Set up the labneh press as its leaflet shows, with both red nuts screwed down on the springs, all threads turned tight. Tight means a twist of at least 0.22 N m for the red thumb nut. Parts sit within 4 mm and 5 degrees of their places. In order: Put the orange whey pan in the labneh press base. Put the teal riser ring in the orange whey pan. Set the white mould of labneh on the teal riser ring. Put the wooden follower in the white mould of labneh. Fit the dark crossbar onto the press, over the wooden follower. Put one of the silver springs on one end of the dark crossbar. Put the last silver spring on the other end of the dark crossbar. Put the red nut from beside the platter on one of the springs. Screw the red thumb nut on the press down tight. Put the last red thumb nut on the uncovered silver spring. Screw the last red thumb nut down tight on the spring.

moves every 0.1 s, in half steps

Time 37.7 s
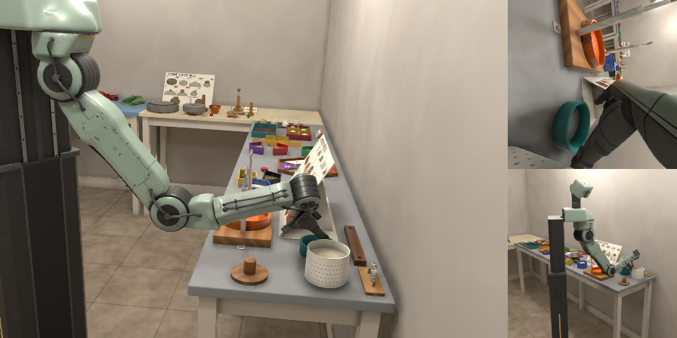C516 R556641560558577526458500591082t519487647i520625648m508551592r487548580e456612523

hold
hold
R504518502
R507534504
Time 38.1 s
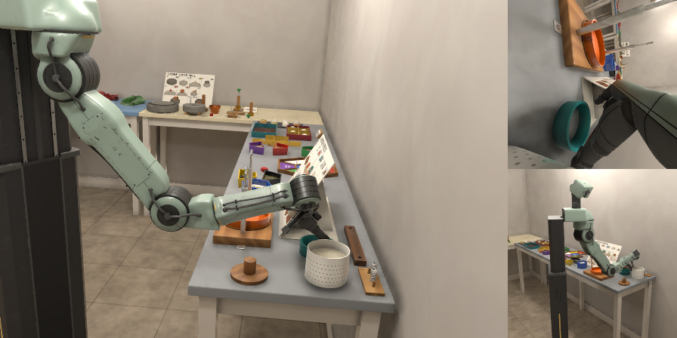C516 R557643560558577526458500591083t519487647i520625648m508553590r487548580e456611523

R508536506
R508530503
R504516502
hold
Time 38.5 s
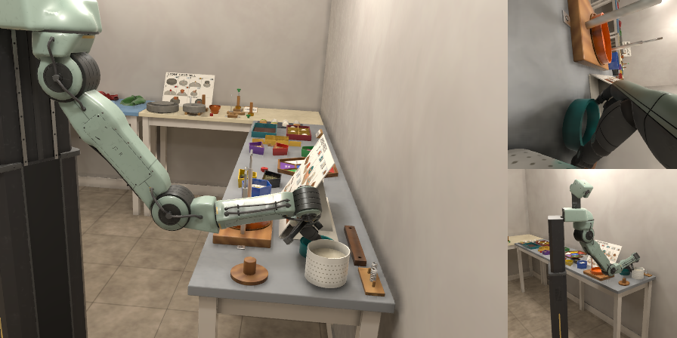C516 R558649561558577526458500591083t520487647i520625648m508553590r487548580e456611524

hold
hold
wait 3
Rt500507501i500491502
Rt500510501i500489502
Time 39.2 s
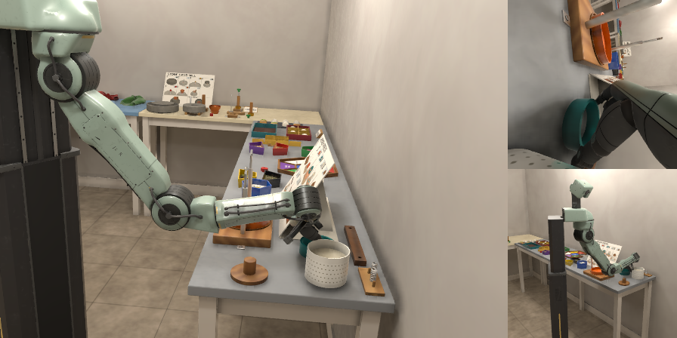C516 R558649561558577526458500591081t520489648i520623649m508553590r487548580e456611524

Ri500490501
Rt500502500i500499500
Rt500506502i500495502m500500499r500500499
Rt500511502i500489502m500500496r500500496
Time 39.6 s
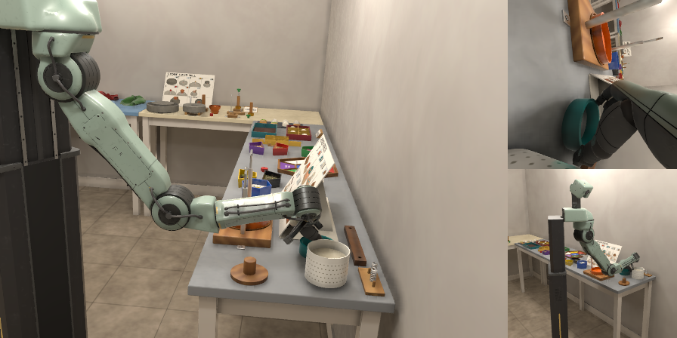C516 R558649561558577526458500591072t519495648i520617650m508553589r487548579e456611524

Rt500514502i500485502
Rm500500496r500500496
Rm501500496r500500497
Rr500500497
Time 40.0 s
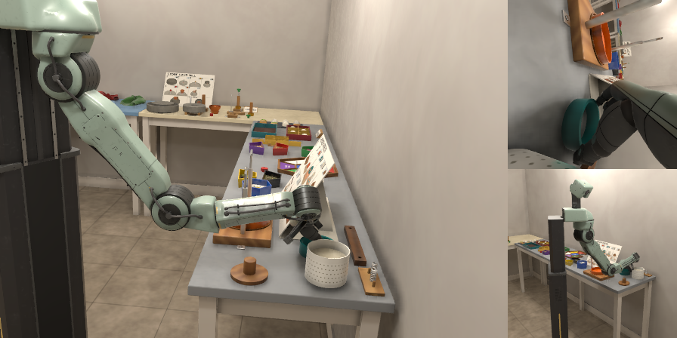C516 R558649561558577526458500591070t519495649i519616650m508553584r487549574e456611524

Rm500500496r500501497
R497492500
R493470498501498501500m500500496r500501497
R486444494500496500500
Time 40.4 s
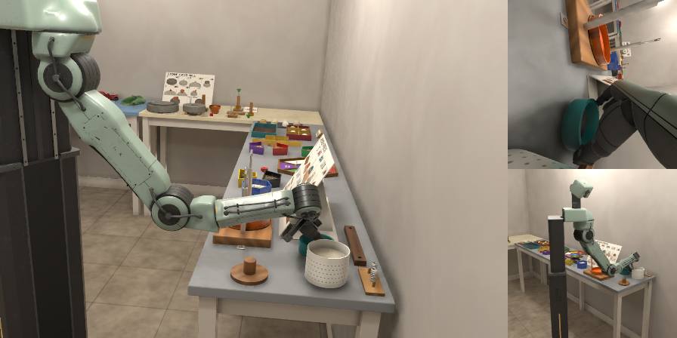C516 R558646561558577527458500591070t519495649i520616650m508553580r487550571e456611523

R471426487500494500500m500500497r500501497
R454420483500490500500m500501497
R442422483500488500500
R438426493501488501500r500501499
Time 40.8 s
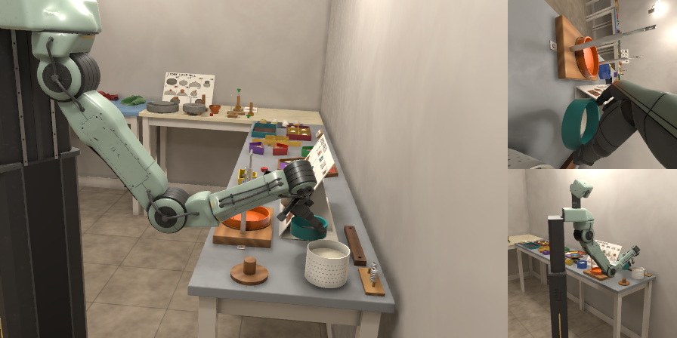C516 R548629558556577530452501588071t519495649i519616650m508554576r487551568e454613522

R439430520501494501500
R444436548500502503500
R451448571500508503500
R461456584500512500500
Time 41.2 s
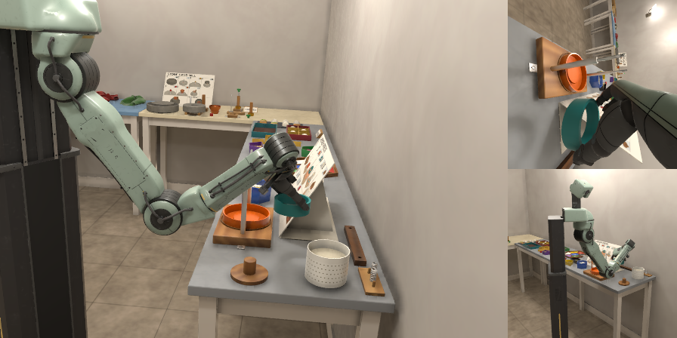C516 R536615567556577530453500588071t519495649i519616650m508554576r487551568e451615526

R467464593500516500500
R466470595501518501500
R464480595503518500500
R455494589501520499500
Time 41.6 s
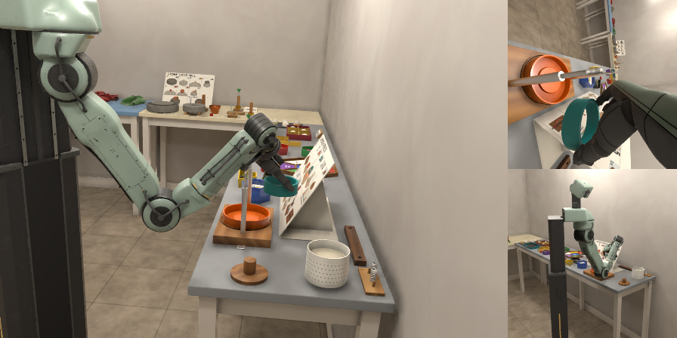C516 R528609588559577522465500594071t519495649i519616650m508554576r487551568e446618536

R441514575501520499500
R429536556500520500500
R427556531500516500500
R432570510501512499500
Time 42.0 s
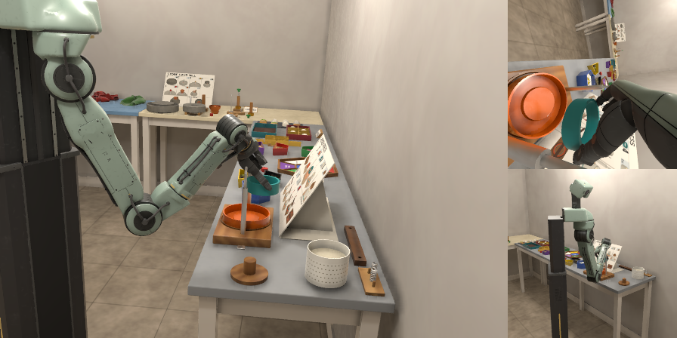C516 R514616600562577512480501598071t519495649i519616650m508554576r487551568e429626540

R441578501503510500500
R453574500501508501500
R472560499500504500500
R487542501
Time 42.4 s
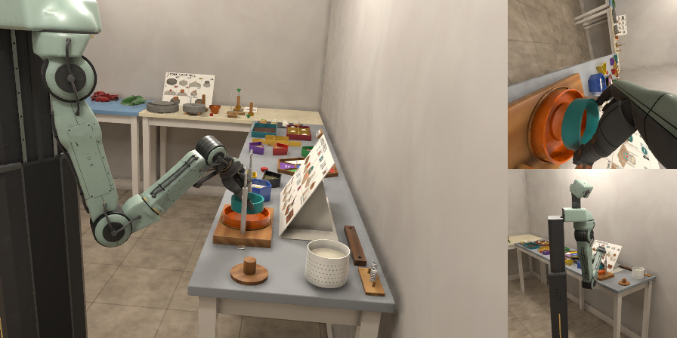C516 R504632600563577508487500599071t519495649i519616650m508554576r487551568e411631535

R494522503
R497508500
hold
R501500499
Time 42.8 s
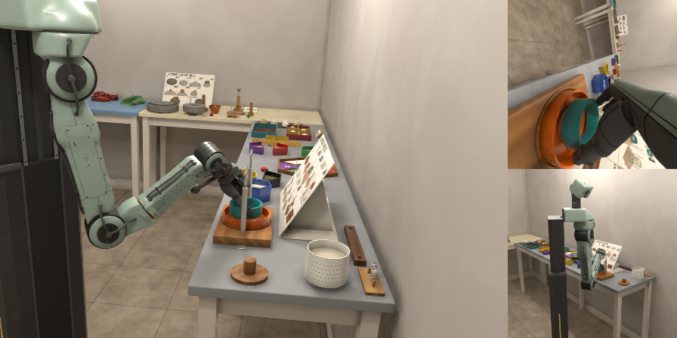C516 R503635600563577509486500599071t519495649i519616650m508554576r487551568e409632534

hold
hold
hold
hold
R501502499
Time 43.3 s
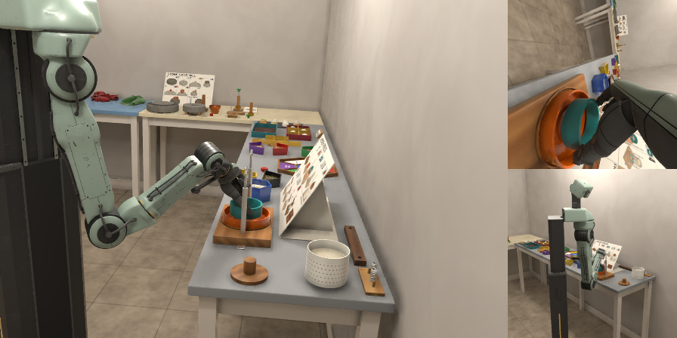C516 R503635600563577509486500599071t519495649i519616650m508554576r487551568e409632534

R503506497
R503508497
R501510499
R499512499
